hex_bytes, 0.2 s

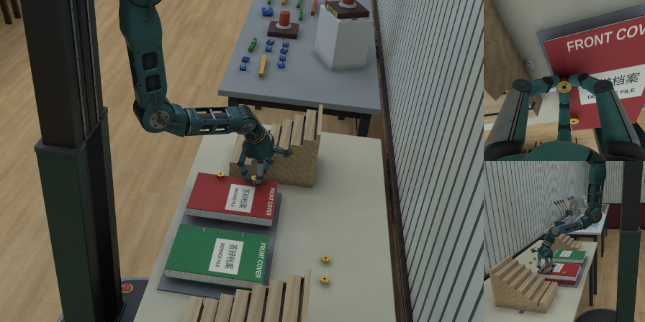R 104 1083 1472, -1 100 0, -77 -1 -63, 18, tips 0 -18 151, 15 8 152, -15 9 152. Base. Camera 1900, 3 57 82, 100 -6 0

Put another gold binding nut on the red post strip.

8027F37FE7FD7F1886F94800800800800800800800800800800800800
